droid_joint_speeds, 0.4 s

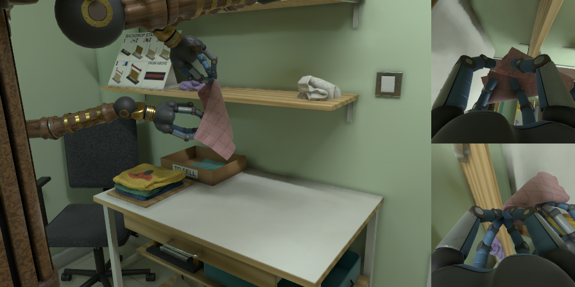R joints 24 101 -95 122 56 -102 -19, 684 -46 479, 66 -25 -71, -22 83 -50, 3, tips 0 -13 177, 12 2 176, 0 10 175, -9 -1 174. L joints 71 41 -109 124 15 -33 -110, 672 -2 305, 72 -63 -29, 62 39 68, 51, tips 0 35 179, 35 0 179, 0 -36 179, -35 0 179. Torso joints 452. Base. Camera -358 -874 617, 76 59 -28, 61 -79 -4

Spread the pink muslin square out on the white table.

[0.00, 0.00, 0.00, 0.00, 0.00, 0.00, 0.00, 1.00, 0.000, 0.000, 0.000, 0.000, 0.000, 0.000, 0.000, 0.000, 0.000, 0.000, 0.000, 0.000, -0.01, -0.24, 0.05, -0.03, -0.18, -0.10, -0.05, 0.74, 0.000, 0.000, 0.000, 0.000, 0.000, 0.000, 0.000, 0.000, 0.000, 0.000, 0.000, 0.000, 0.000, 0.000, 0.000, 0.000]
